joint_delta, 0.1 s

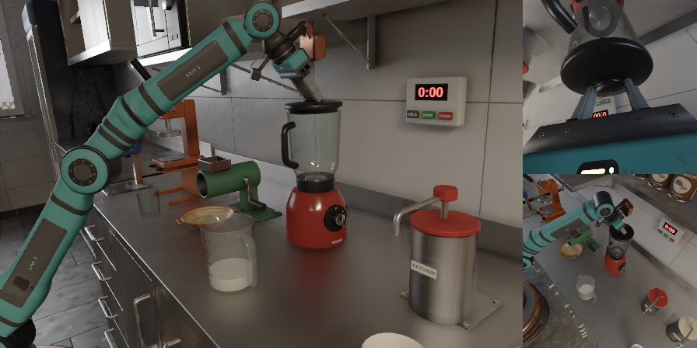R joints 33 30 28 10 87 -15, 849 -460 394, 55 -15 -82, 26 97 0, 51. Camera 185 -1214 451, 53 81 -25, 83 -56 -6

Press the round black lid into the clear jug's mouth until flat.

R500490524500485498490
